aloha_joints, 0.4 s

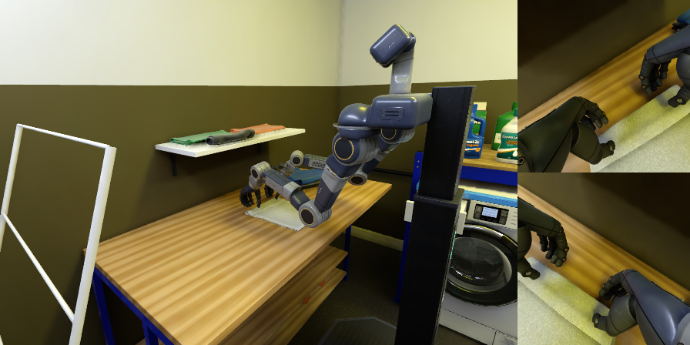R joints 19 42 -51 73 27 -63 29, 611 -64 840, -4 21 -98, 99 11 -2, 32, tips 15 23 124, 21 70 125, 4 70 125, -13 70 122, -28 73 109. L joints -13 33 6 73 6 -69 4, 611 74 839, -4 -21 -98, -99 10 1, 32, tips 15 -23 124, 21 -70 125, 4 -71 125, -13 -71 122, -28 -73 109. Torso joints 580. Base. Camera -224 986 1354, 64 -72 -28, -75 -66 -3
[-0.227, 0.581, 0.111, 1.277, 0.108, -1.213, 0.077, 0.33, 0.015, -0.023, 0.124, 0.021, -0.070, 0.125, 0.004, -0.071, 0.125, -0.013, -0.071, 0.122, -0.028, -0.073, 0.109, 0.333, 0.738, -0.885, 1.268, 0.466, -1.103, 0.498, 0.33, 0.015, 0.023, 0.124, 0.021, 0.070, 0.125, 0.004, 0.070, 0.125, -0.013, 0.070, 0.122, -0.028, 0.073, 0.109, 0.580, 0.000, 0.000, 0.000]

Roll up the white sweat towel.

[-0.219, 0.591, 0.114, 1.213, 0.124, -1.198, 0.059, 0.34, 0.015, -0.023, 0.124, 0.021, -0.070, 0.125, 0.004, -0.071, 0.125, -0.013, -0.071, 0.122, -0.028, -0.073, 0.109, 0.333, 0.743, -0.910, 1.217, 0.494, -1.068, 0.487, 0.33, 0.015, 0.023, 0.124, 0.021, 0.070, 0.125, 0.004, 0.070, 0.125, -0.013, 0.071, 0.122, -0.028, 0.073, 0.109, 0.580, 0.000, 0.000, 0.000]
